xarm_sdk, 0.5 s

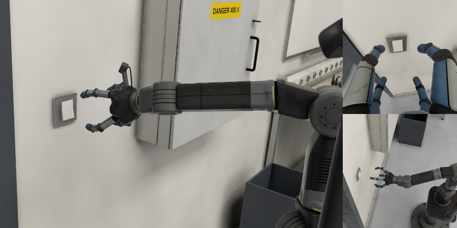R 593 109 1235, 93 -11 -34, -33 -63 -70, 102, tips 0 -57 155, 62 0 147, 0 62 148, -62 0 148. Camera -188 951 1607, 52 -79 -31, -82 -57 8
arm.set_servo_cartesian([593.4, 108.5, 1235.0, -116.0, -38.6, -80.0])
arm.set_gripper_position(580)
arm.move_thumb(0.0, -56.8, 154.9)
arm.move_index(61.7, -0.2, 147.4)
arm.move_middle(0.0, 61.6, 147.5)
arm.move_ring(-62.1, 0.1, 147.6)

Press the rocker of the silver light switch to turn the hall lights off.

arm.set_gripper_position(850)
arm.move_thumb(0.0, -85.9, 146.6)
arm.move_index(85.7, -0.2, 146.3)
arm.move_middle(0.0, 85.6, 146.5)
arm.move_ring(-86.1, 0.1, 146.6)
